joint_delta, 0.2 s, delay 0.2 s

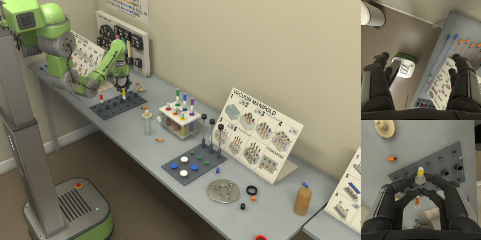R joints -25 -2 39 76 119 149 -15, 461 -15 134, 0 0 -100, -94 35 0, 9, tips 19 -13 146, 18 12 146, -18 6 144, -18 -6 144. L joints 85 10 77 28 113 156 -133, 122 686 284, 0 -1 -100, 95 32 0, 126, tips 18 74 147, 18 -74 147, -18 -74 147, -18 74 147. Torso joints 791. Base. Camera -418 -1652 1204, 51 64 -58, 78 -62 0

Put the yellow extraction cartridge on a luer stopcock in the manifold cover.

R628444617455457547282491t500509497i500487495m500494497r500506497 L500500500501500499500500 B500500500
